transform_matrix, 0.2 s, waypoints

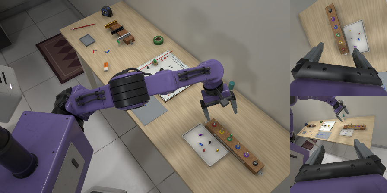R 401 -70 354, 18 88 -45, 95 -28 -17, 94. L 585 381 177, 33 -16 -93, -93 -25 -28, 94. Camera 448 -180 1014, -16 58 -80, 98 16 -8
right matrix: 0.270 0.947 0.176 0.401 0.392 -0.275 0.878 -0.070 0.879 -0.168 -0.446 0.354; gripper: 0.094
left matrix: 0.184 -0.926 0.330 0.585 -0.955 -0.248 -0.165 0.381 0.234 -0.284 -0.930 0.177; gripper: 0.094

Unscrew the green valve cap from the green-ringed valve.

right matrix: 0.270 0.947 0.175 0.401 0.393 -0.275 0.878 -0.070 0.879 -0.168 -0.446 0.354
left matrix: 0.038 -0.974 0.221 0.611 -0.992 -0.063 -0.108 0.366 0.119 -0.215 -0.969 0.157; gripper: 0.054
